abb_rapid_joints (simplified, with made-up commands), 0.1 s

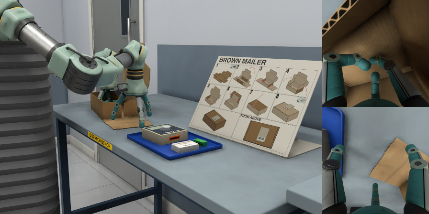R joints 45 32 -51 97 100 -125 0, 482 -186 844, 0 7 -100, -5 100 7, 142, tips 0 -82 147, 71 41 147, -71 41 147. L joints 35 30 -45 100 93 -124 1, 458 180 810, 1 -9 -100, -3 100 -9, 15, tips 0 -8 141, 17 -9 108, -17 -10 109. Torso joints 424. Base. Camera 188 -1342 1125, 32 93 -20, 95 -32 0
T_ROB_R: MoveAbsJ [44.8,31.7,-50.8,97.5,100.4,-125.3,-0.1], v10, fine, tool0;
T_ROB_R: g_MoveTo 142.1;
T_ROB_R: Set_thumb [0.0,-82.0,146.6];
T_ROB_R: Set_index [71.5,40.9,146.8];
T_ROB_R: Set_middle [-71.1,40.8,146.7];
T_ROB_L: MoveAbsJ [35.5,30.3,-44.5,100.4,93.3,-124.5,0.9], v10, fine, tool0;
T_ROB_L: g_MoveTo 15.0;
T_ROB_L: Set_thumb [0.0,-8.3,140.8];
T_ROB_L: Set_index [16.5,-9.4,108.2];
T_ROB_L: Set_middle [-16.6,-9.5,108.6];
Set_torso [423.8];
Set_base [0.0,0.0,0.0];

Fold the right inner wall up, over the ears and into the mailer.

T_ROB_R: MoveAbsJ [44.9,31.6,-50.9,96.9,100.2,-125.4,-0.4], v30, fine, tool0;
T_ROB_R: Set_thumb [0.0,-82.3,146.5];
T_ROB_R: Set_index [71.5,40.8,146.9];
T_ROB_R: Set_middle [-71.2,40.9,146.7];
T_ROB_L: MoveAbsJ [34.2,29.3,-44.9,98.2,90.5,-123.7,-0.6], v100, fine, tool0;
T_ROB_L: g_MoveTo 33.0;
T_ROB_L: Set_thumb [0.0,35.3,157.3];
T_ROB_L: Set_index [16.2,-9.8,107.8];
T_ROB_L: Set_middle [-16.7,-9.5,108.5];
Set_base [0.0,0.1,0.0];
